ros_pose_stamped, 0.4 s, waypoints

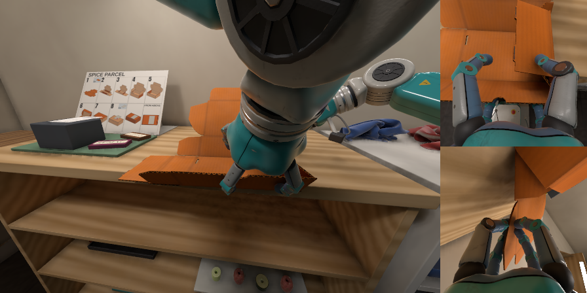R 599 -125 85, 33 82 -46, 6 47 88, 8, tips 0 -11 122, 10 0 122, 0 10 122, -10 0 123. L 392 -28 53, 69 0 -73, 53 -68 51, 90, tips 0 52 123, 52 0 123, 0 -51 123, -52 0 123. Base. Camera 171 8 162, 94 8 -33, 9 -100 0
right_pose: {position: {x: 0.5987, y: -0.1249, z: 0.0854}, orientation: {x: 0.112, y: 0.846, z: 0.504, w: 0.131}}
right_gripper: {position: 0.0080}
right_thumb: {thumb_x: 0.0000, thumb_y: -0.0114, thumb_z: 0.1217}
right_index: {index_x: 0.0096, index_y: 0.0000, index_z: 0.1217}
right_middle: {middle_x: 0.0000, middle_y: 0.0100, middle_z: 0.1223}
right_ring: {ring_x: -0.0100, ring_y: 0.0000, ring_z: 0.1226}
left_pose: {position: {x: 0.3925, y: -0.0278, z: 0.0535}, orientation: {x: 0.851, y: 0.373, z: 0.338, w: 0.150}}
left_gripper: {position: 0.0898}
left_thumb: {thumb_x: 0.0000, thumb_y: 0.0521, thumb_z: 0.1230}
left_index: {index_x: 0.0516, index_y: 0.0000, index_z: 0.1235}
left_middle: {middle_x: 0.0000, middle_y: -0.0511, middle_z: 0.1233}
left_ring: {ring_x: -0.0515, ring_y: 0.0000, ring_z: 0.1229}
base: {forward: 0.0000, left: 0.0000, turn_left: 0.000}

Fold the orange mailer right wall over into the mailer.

right_pose: {position: {x: 0.5991, y: -0.1252, z: 0.0850}, orientation: {x: 0.113, y: 0.847, z: 0.503, w: 0.131}}
right_gripper: {position: 0.0000}
right_thumb: {thumb_x: 0.0000, thumb_y: -0.0014, thumb_z: 0.1157}
right_index: {index_x: -0.0064, index_y: 0.0000, index_z: 0.1114}
right_middle: {middle_x: 0.0000, middle_y: -0.0069, middle_z: 0.1119}
right_ring: {ring_x: 0.0083, ring_y: 0.0000, ring_z: 0.1112}
left_pose: {position: {x: 0.3926, y: -0.0276, z: 0.0523}, orientation: {x: 0.852, y: 0.373, z: 0.337, w: 0.147}}
left_gripper: {position: 0.0863}
left_thumb: {thumb_x: 0.0000, thumb_y: 0.0480, thumb_z: 0.1238}
left_index: {index_x: 0.0520, index_y: 0.0000, index_z: 0.1234}
left_middle: {middle_x: 0.0000, middle_y: -0.0519, middle_z: 0.1232}
base: {forward: 0.0002, left: 0.0000, turn_left: 0.000}
